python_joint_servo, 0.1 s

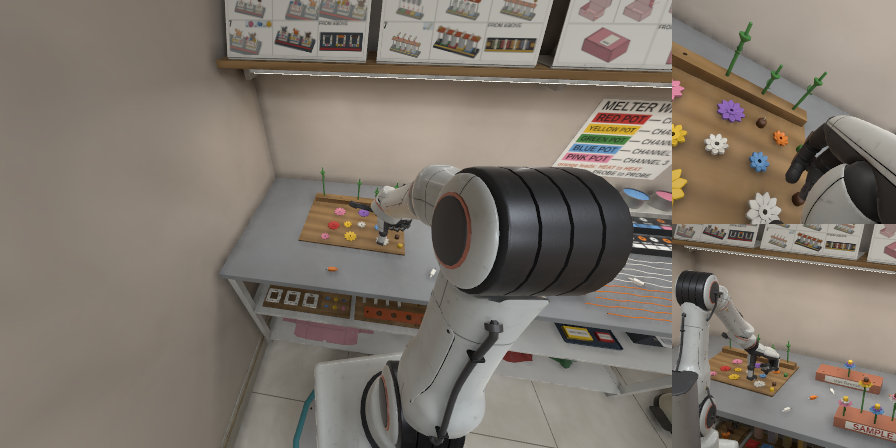R joints 7 5 127 -58 24 66, 579 -110 49, 0 -1 -100, 82 -57 1, 30, tips 23 31 156, 23 102 158, 9 62 105, -14 57 94, -30 55 85. Torso joints 419. Base. Camera 22 147 689, 70 -8 -71, -12 -99 0
arm.servo_j([0.126, 0.091, 2.224, -1.010, 0.423, 1.152])
arm.gripper.move(0.030)
arm.move_thumb(0.023, 0.031, 0.156)
arm.move_index(0.023, 0.102, 0.158)
arm.move_middle(0.009, 0.062, 0.105)
arm.move_ring(-0.014, 0.057, 0.094)
arm.move_little(-0.030, 0.055, 0.085)
torso.move(0.419)
base.move(0.000, 0.000, 0.000)

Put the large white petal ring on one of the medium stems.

arm.servo_j([0.119, 0.096, 2.226, -1.018, 0.424, 1.171])
